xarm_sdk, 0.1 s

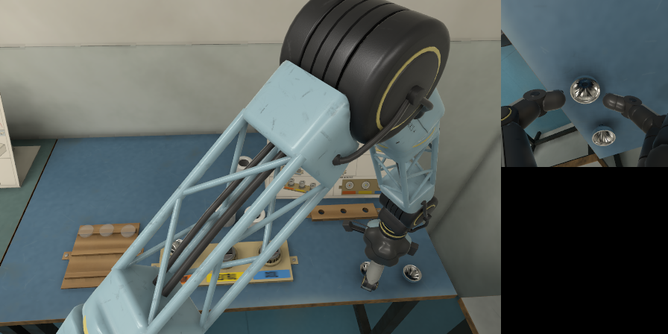R 398 -556 42, 0 0 -100, 86 -51 0, 50, tips 0 -38 159, 30 125 157, 0 35 161, -30 123 158. Base. Camera -16 -194 873, 69 -7 -72, -8 -100 2
arm.set_servo_cartesian([397.7, -555.6, 41.7, 179.9, 0.0, 59.3])
arm.set_gripper_position(277)
arm.move_thumb(0.0, -37.7, 159.0)
arm.move_index(30.3, 124.7, 156.7)
arm.move_middle(0.0, 35.2, 161.2)
arm.move_ring(-30.3, 123.4, 158.2)
base.move(0.0, 0.0, 0.0)

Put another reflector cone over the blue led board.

arm.set_servo_cartesian([399.0, -554.4, 37.6, 179.9, 0.1, 59.3])
arm.set_gripper_position(280)
arm.move_thumb(0.0, -38.0, 159.1)
arm.move_index(30.3, 124.7, 157.1)
arm.move_middle(0.0, 34.8, 160.6)
arm.move_ring(-30.3, 125.5, 156.7)
